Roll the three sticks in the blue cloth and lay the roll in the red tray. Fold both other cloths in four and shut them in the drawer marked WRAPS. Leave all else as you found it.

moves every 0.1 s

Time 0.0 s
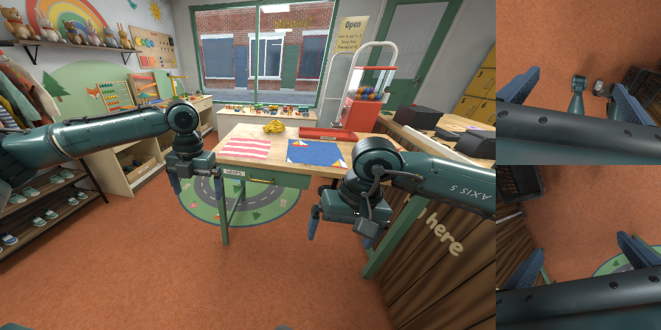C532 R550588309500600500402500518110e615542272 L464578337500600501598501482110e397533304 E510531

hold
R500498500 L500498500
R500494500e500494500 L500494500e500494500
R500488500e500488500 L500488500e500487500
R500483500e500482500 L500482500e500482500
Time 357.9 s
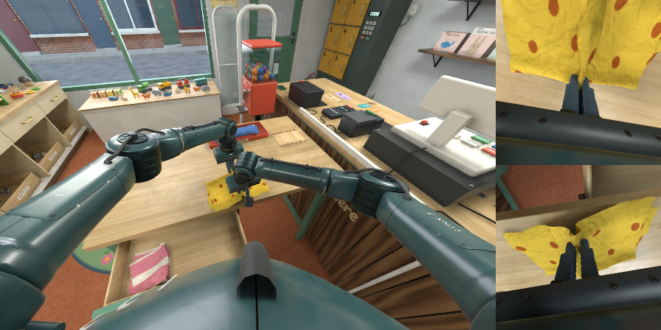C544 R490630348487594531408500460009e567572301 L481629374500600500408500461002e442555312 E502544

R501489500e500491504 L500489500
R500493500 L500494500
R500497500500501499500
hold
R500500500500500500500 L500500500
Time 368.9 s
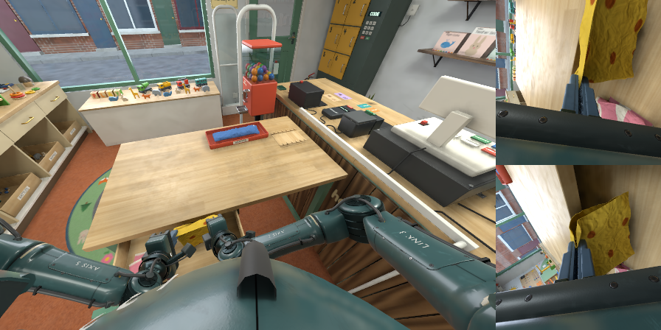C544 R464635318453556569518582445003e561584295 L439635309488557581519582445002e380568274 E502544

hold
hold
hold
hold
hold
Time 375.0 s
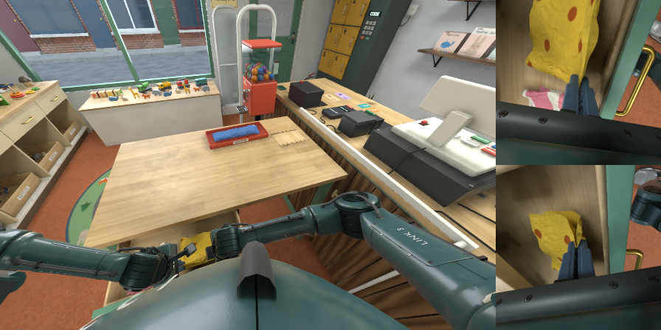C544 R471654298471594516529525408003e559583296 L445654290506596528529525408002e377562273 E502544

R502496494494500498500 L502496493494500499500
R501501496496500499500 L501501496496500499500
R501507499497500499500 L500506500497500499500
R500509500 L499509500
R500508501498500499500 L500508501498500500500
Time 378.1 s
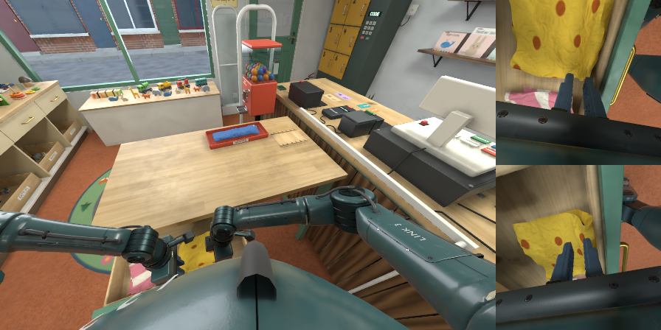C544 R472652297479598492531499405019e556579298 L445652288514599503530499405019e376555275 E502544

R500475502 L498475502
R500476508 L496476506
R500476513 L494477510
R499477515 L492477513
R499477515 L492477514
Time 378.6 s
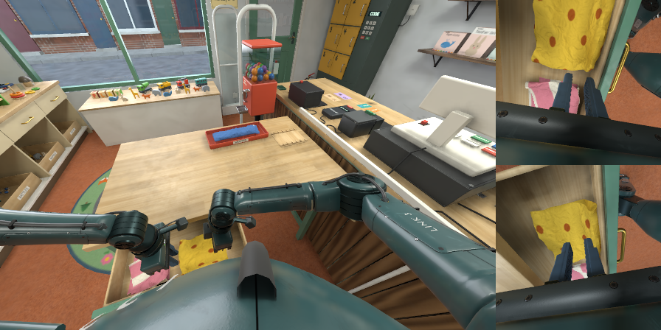C544 R471639301478597493531500405019e558573302 L442639292513599504530500405019e372548270 E502544

R499477515 L492477513e495486492
R500479514 L493479512
R500487509 L496487508
hold
L500500500501500499500
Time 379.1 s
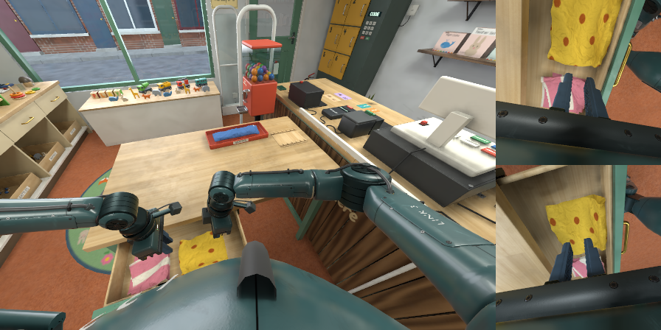C544 R471631307479597493531500405019e558568304 L439630297513599504530500405019e370544267 E502544

hold
L500500500500500500500
R500500500
hold
R501499500500501500500 L500500500500498500504
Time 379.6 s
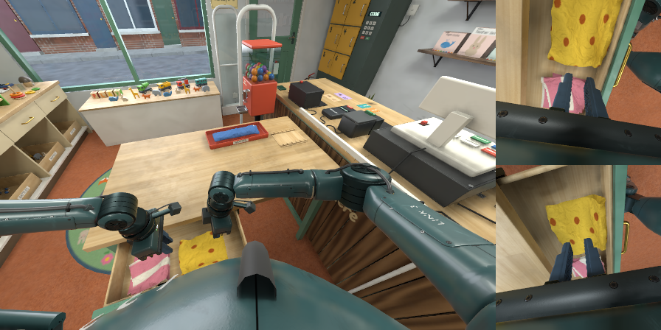C544 R471631307479597493531500405019e558568304 L439630297513599504530500405019e370544266 E502544

R508497502500502500500 L501501500499492501500
R517495505500503499504 L502502499498486501506
R521494506500503499500 L503503499498483501500
R521494505500503500504 L503503499498482501505
R521495505500503500500 L504502499498482501500
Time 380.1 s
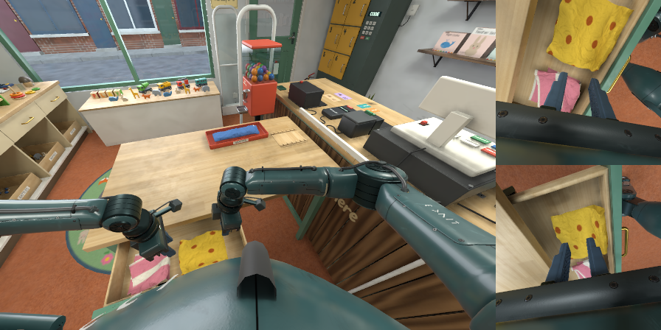C544 R479628309479598494526500403025e566567304 L440632297511599504552498415034e371545269 E502544

R521495505500503499500 L504502499497483501505
R521494505500503499500 L503503499497483502500
R521494505500503499505 L503503499498482502506
R521494506500503500500 L504502499498482501500e504501508
R520495505500503500503 L504502499498482501504
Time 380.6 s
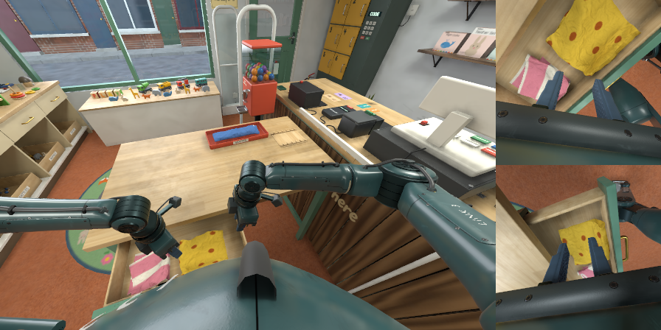C544 R491625312479598496521500402030e577565302 L442633296507600503577496437045e373547273 E502544

R518496503500503499500e516493497 L506505501498483501500
R516497501500503499503 L508509502498483501504
R515498501500503499500 L510510503499483501500
R515498500500503499500 L510510502499483501504
R515497500500503499500 L510510503499483501500
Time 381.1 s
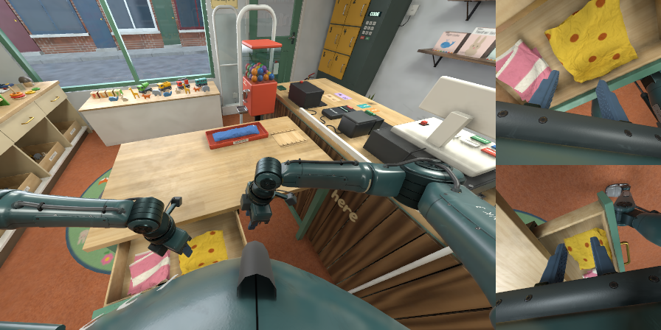C544 R500624313480598497515500401036e584562300 L447637297505600502594496465057e378551279 E502544

R515497500500503499505 L510510503499483501504
R515498501500504499500 L510510503499483501500
R514498501500503500503 L510509503499483501505
R514498500500503500500 L510510503499483501500
R515497500500503499503 L510510502499483501504
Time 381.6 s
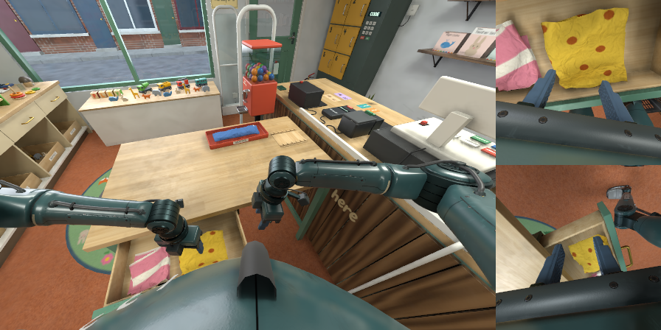C544 R508622313481598498509500400044e591561297 L452642299502600501600498496066e383557285 E502544

R515497500500503499500 L510510503499483501500
R515497501500504499503 L510510503499483501504e512509510
R515498500500504499500 L510509503499483501500
R514498500500503499500 L509510503499485501500
R508498500 L506516501500491501500
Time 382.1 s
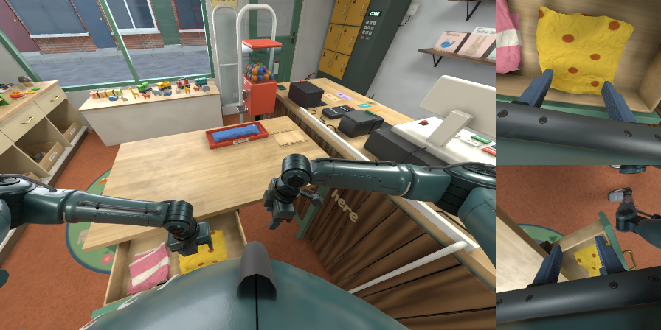C544 R516620313483599500502500400050e598559294 L458647300500600500596500527074e389562289 E502544

L502522500
L500524499
L501524499
L501524499
L501522500
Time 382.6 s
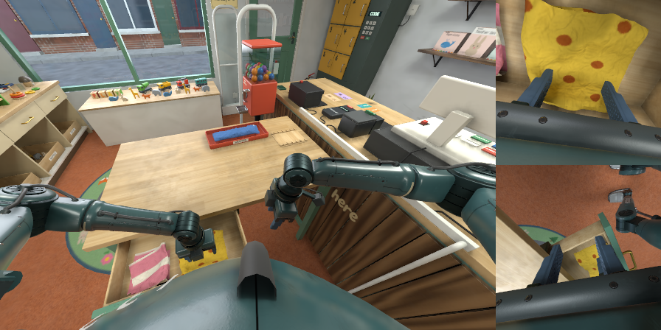C544 R516620313483599500502500400050e598559294 L459660300500600500595500530074e393569289 E502544

L500516500e506505502
L500509500
L500505500
L500504500
L500504500
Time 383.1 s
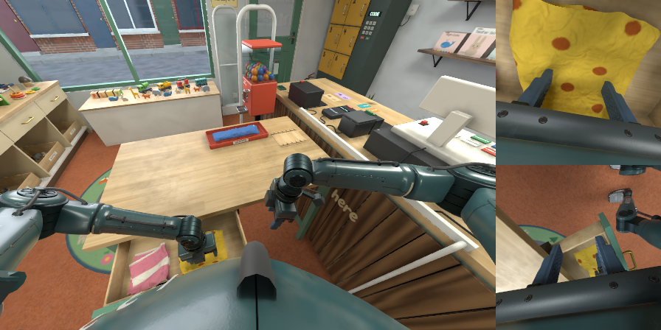C544 R516620313483599500502500400050e598559294 L459665300500600500595500530074e395571290 E502544

L500505500
hold
hold
hold
L500501500
L500503500
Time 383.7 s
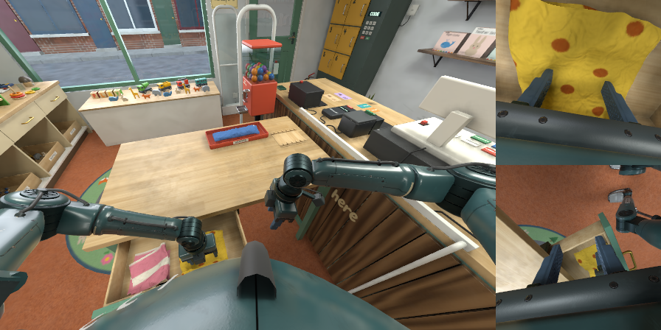C544 R516620313483599500502500400050e598559294 L459667300500600500595500530074e396572290 E502544

hold
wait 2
L500501500
L500503500
hold
hold
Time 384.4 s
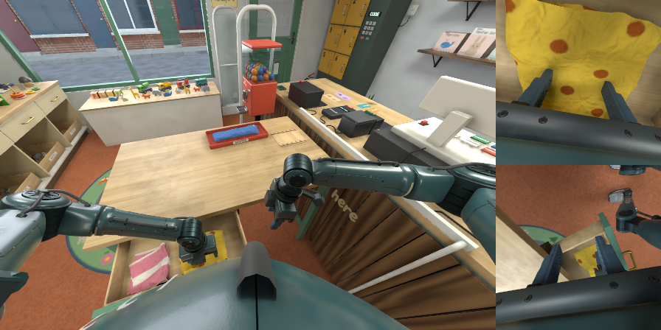C544 R516620313483599500502500400050e598559294 L459668300500600500595500530074e396573290 E502544

L499502502
L499502504
L498502505
L498502505
L497502506
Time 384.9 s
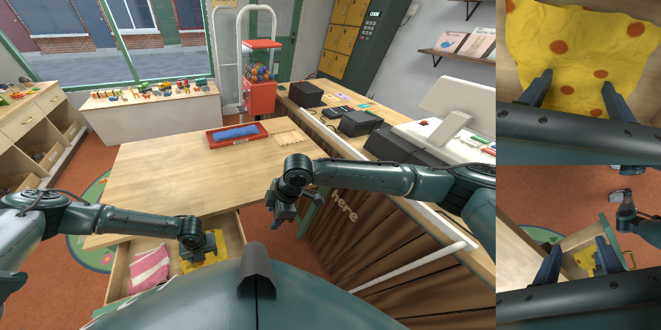C544 R516620313483599500502500400050e598559294 L458668302500600500595500530074e396572290 E502544

L498502506
L498502506
L498502505
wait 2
L498502501
hold
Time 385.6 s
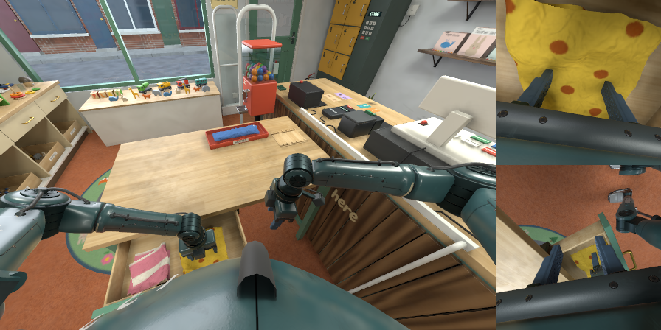C544 R516620313483599500502500400050e598559294 L458668304500600500596500530074e396572290 E502544

hold
L498502502
L498502504
L497502505
L497502505
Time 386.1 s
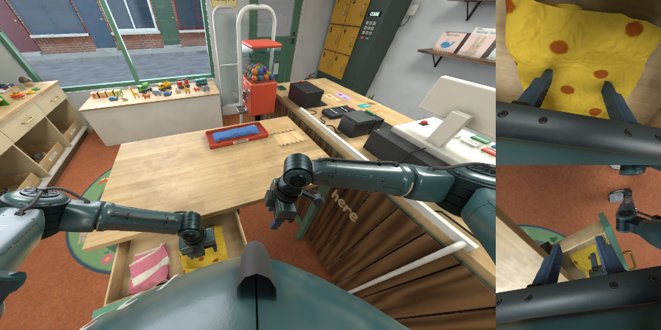C544 R516620313483599500502500400050e598559294 L457668305500600500595500530074e396572290 E502544

L497502505
L498502505
L498502505
L498501505
L498499504
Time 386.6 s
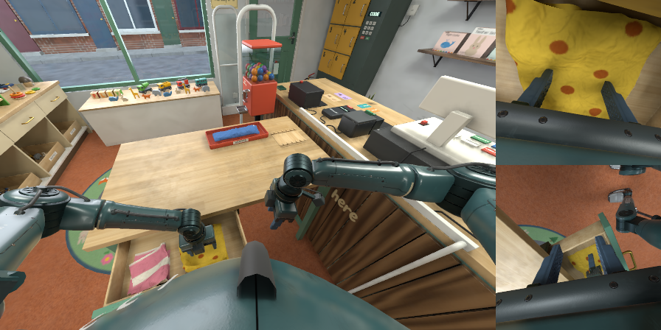C544 R516620313483599500502500400050e598559294 L457668307500600500595500530074e396571290 E502544

L499496502
L499494500
L500493500
L500492500
L500491499
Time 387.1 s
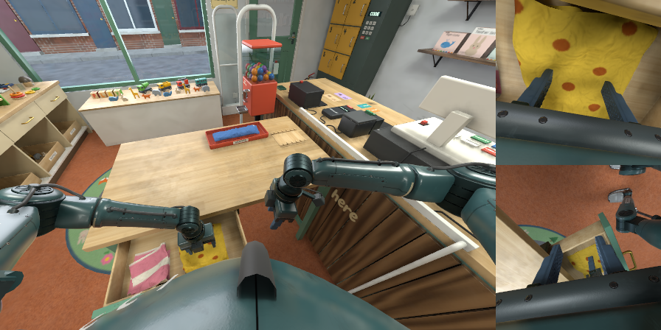C544 R516620313483599500502500400050e598559294 L456664307500600500595500530074e395570290 E502544

L499484495
L498475491e490486498
L498470490e488483498
L497470489e488484496
L497471489
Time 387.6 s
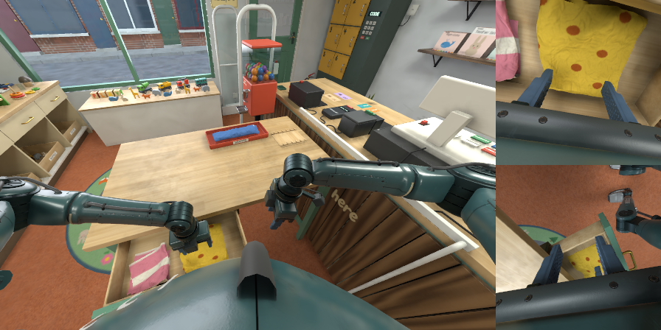C544 R516620313483599500502500400050e598559294 L455650303500600501595500530074e389563289 E502544

L498472490
L499483493
hold
hold
hold
L486498494503503501485
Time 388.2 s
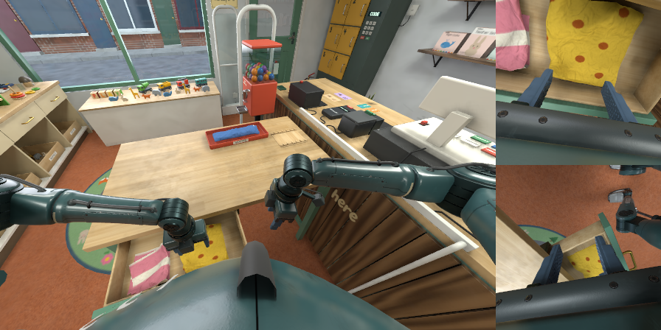C544 R516620313483599500502500400050e598559294 L455644300500600500595500530074e386560287 E502544

L471496489507507501471
R500500500 L465496486509509501500
L465496486509509502466
L467495486509509502500
L467496486509509502477
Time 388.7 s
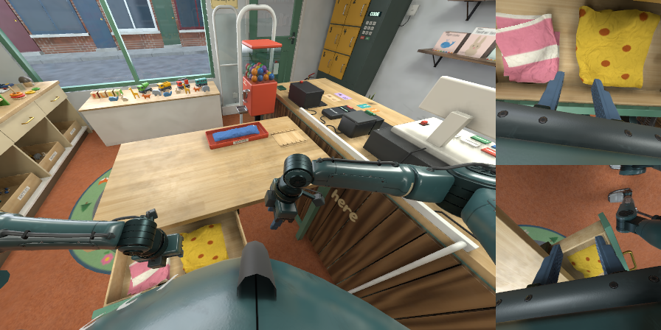C544 R516621313483599500502500400050e598559294 L438642294498599516599499515037e373554269 E502544

L469498484511508501500
L472500482512507500490
L474500480512506500500
L474500480512506500493
L475500481512507500500
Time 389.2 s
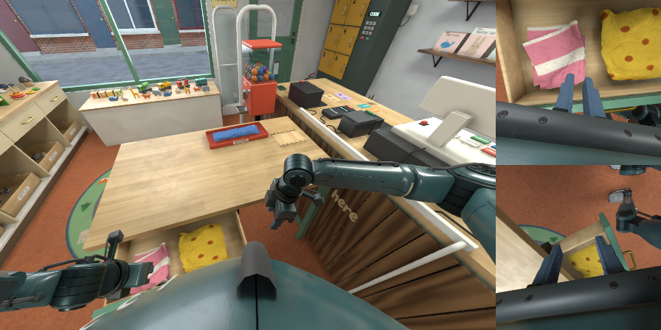C544 R516621313483599499502500400050e598559294 L422641284501593537600498502011e364545245 E502544

L474500481512507500497
L473500480512507500500
L474500480512507500493e502478478
L474500480513507500500e502482487
L476500480512507500500e502487494
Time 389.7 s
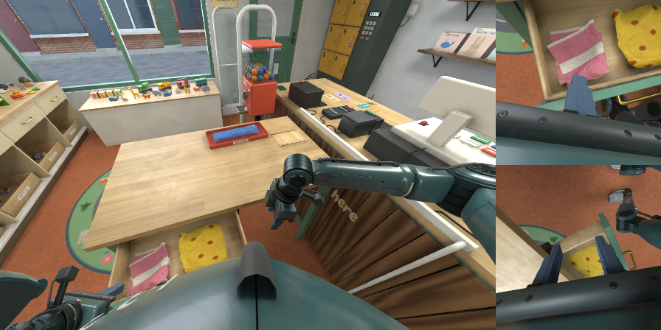C544 R516621313483599500502500400050e598559294 L408642273507583556599499489000e364534230 E502544

L489501480512506499500e500499503
L503502479513505498500e498513515
L510501480514504498500e498524520
L510502479514504498500e499530520
L510502479513504498500
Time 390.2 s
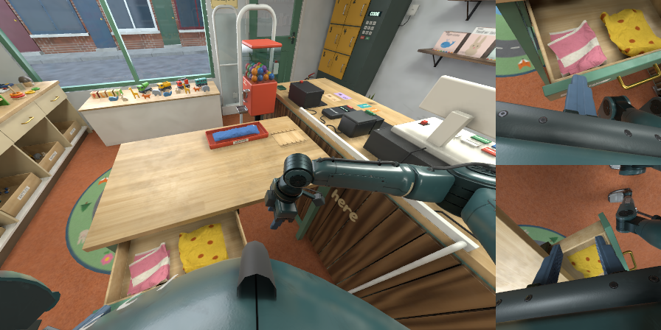C544 R516620313483599500502500400050e598559294 L408642262515567573598500480000e364541236 E502544

L511503481513504497500
L512510491511502498500e506540510
L514517501509499498500e509542505
L514521504507497499500e510539502
L514521506507497499500
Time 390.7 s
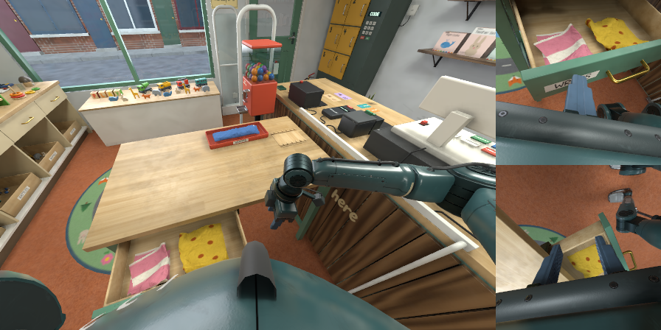C544 R516620313483599500502500400050e598559294 L415649258519551584598500478000e367562241 E502544

L514521505507497499500
L514521505507497499500
L514521505507497499500
L513519505507497499500
L509512503504498499500
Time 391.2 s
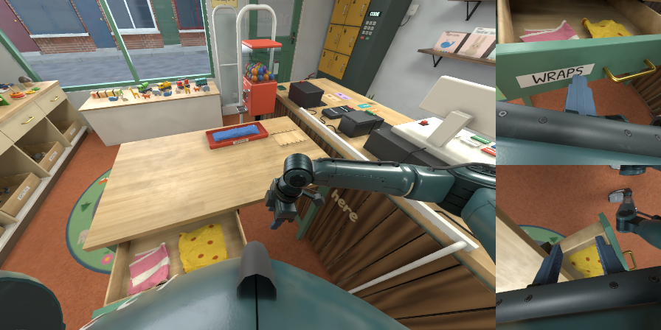C544 R516620313483599500502500400050e598559294 L422660260515538591599500484000e376581241 E502544

L503504501
L500500500500500500500
hold
L499500500
L498501504
L497501508
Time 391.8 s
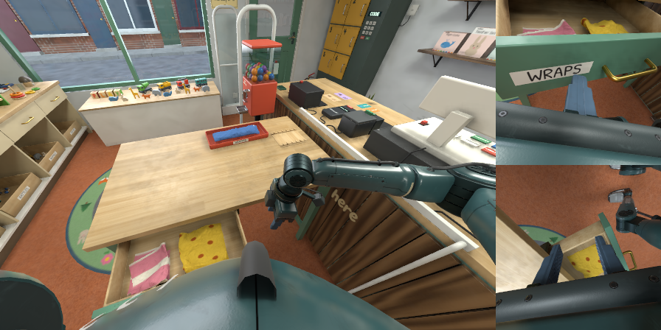C544 R516620313483599500502500400050e598559294 L423661261514537592599500485000e377583241 E502544

L497500510
L498500510
L498501509
L496501510
L495501514
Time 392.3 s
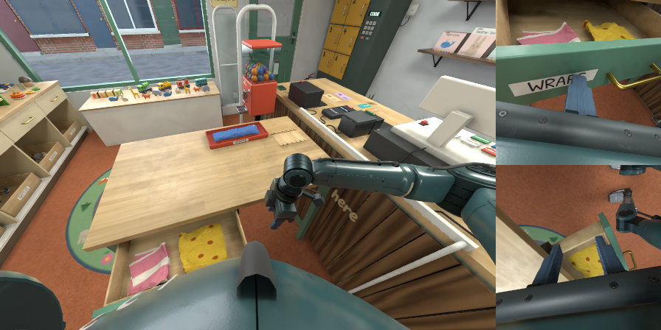C544 R516620313483599500502500400050e598559294 L422661265515538591599500484000e376581243 E502544

L492501521501498500500
L491501526
L491501526e498494510
L491501525500498501500
L491501525500497501500
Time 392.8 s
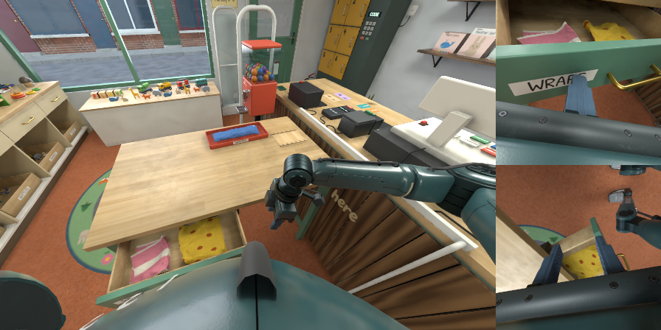C544 R516621314483599500502500400050e598559294 L419661273514538592599499485000e375578246 E502544

L491501526
L491501526501497500500
L491501526
L491501525501497501500
L490501526
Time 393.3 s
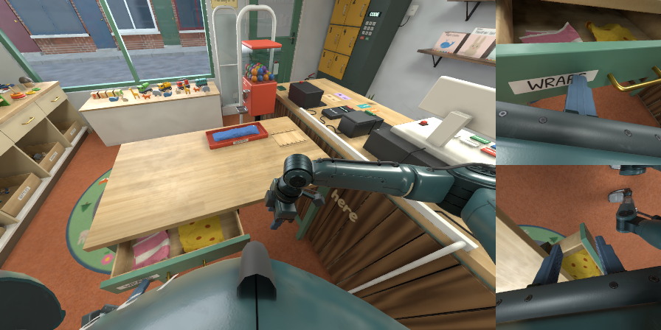C544 R516621313483599500502500400050e598559294 L416661283511538592599500489000e374576248 E502544

L491501526501498500500
L491501526501498500500
L491501526501498500500
L491501526501498500500
L491501526501497500500
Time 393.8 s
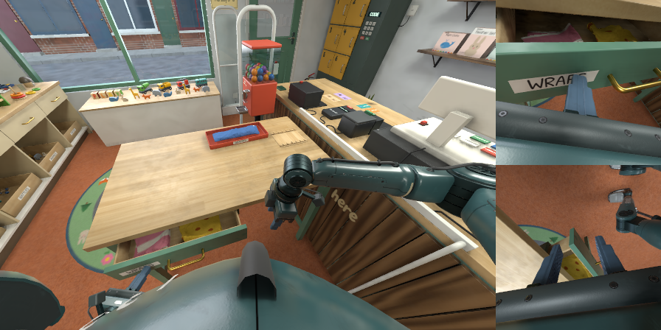C544 R516621313483599500502500400050e598559294 L413661292509537593600500490000e373574249 E502544

L491501526
L491501526502498500500
L491501525502498500500
L491501526e502500509
L491501526501498500500e502500510
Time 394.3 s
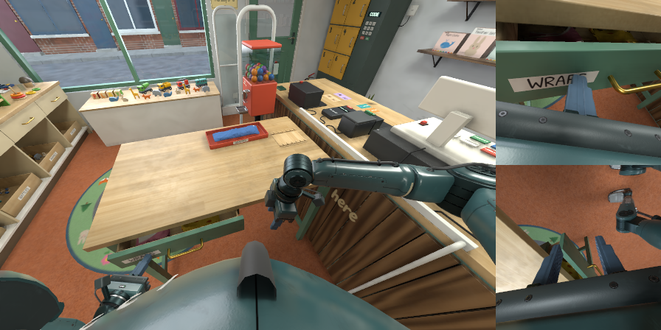C544 R516620314483599500502500400050e598559294 L410661302507535593600500493000e373574252 E502544

L491501524501498500500
L494501518
hold
L497501508
hold
L497501508
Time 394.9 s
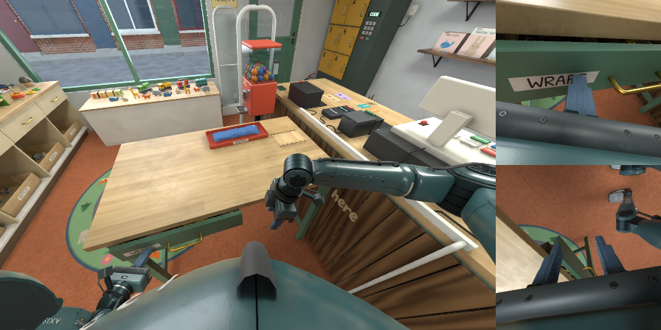C544 R516620313483599500502500400050e598559294 L409661306506534594600500494000e374574253 E502544

L496501511
L495501514
L494501516
L494501517
L494501517
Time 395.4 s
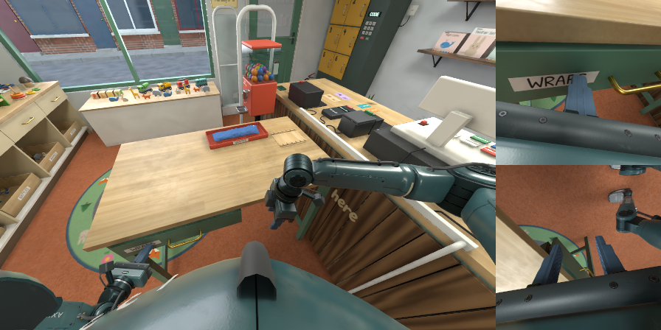C544 R516620314483599500502500400050e598559294 L407661310506534594600500494000e374573254 E502544

L494501517
L494501516
L494501516
hold
hold
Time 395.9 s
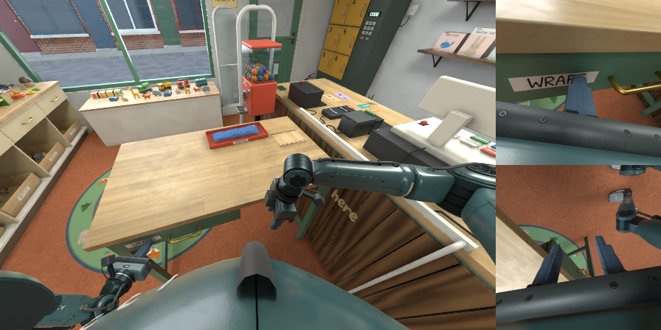C544 R516620313483599500502500400050e598559294 L406661314506534594600500494000e374573255 E502544

hold
L496501509
L496501510
L496501510
L496501510
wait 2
L495501512
L494501514
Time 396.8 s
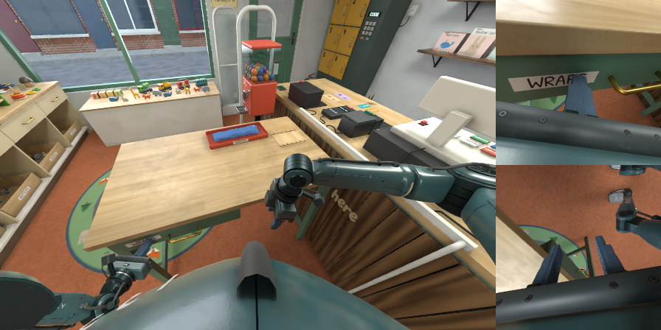C544 R516620314483599500502500400050e598559294 L406661315506535594600499493000e373573255 E502544

hold
hold
R499501501500500500507 L496501507501498501510
R499501501500500500513 L498501499501498501513
L499500491
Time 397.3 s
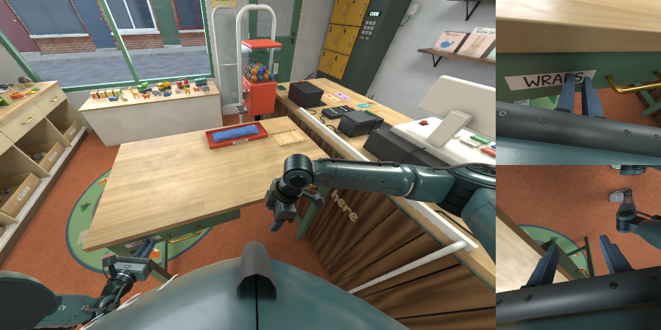C544 R516620313483599500502500400063e598559293 L406661313505534594600500495013e374573254 E502544

R500500500500500500508 L499500484500499500508
L505500480
R500500500500500500510 L505498479499500500523
L506493475497500500500
R500500500500500500512 L506488470496501500537e493488493
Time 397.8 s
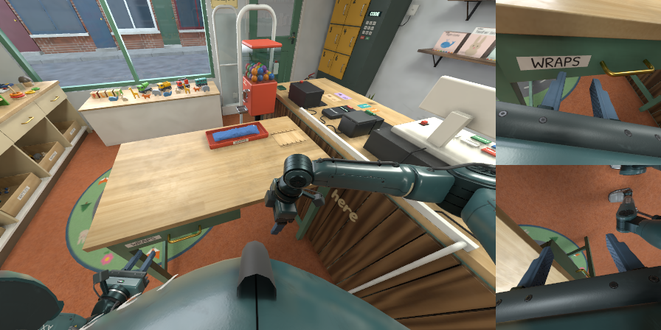C544 R516620313483599500502500400084e598559293 L409659301505536593600500495042e373572251 E502544

L505486468496501501500
R500500500500500500512 L505485469496501501540
L506486467495502500532
R500500500500500500511 L506485468496502500540
L506485468496501500537
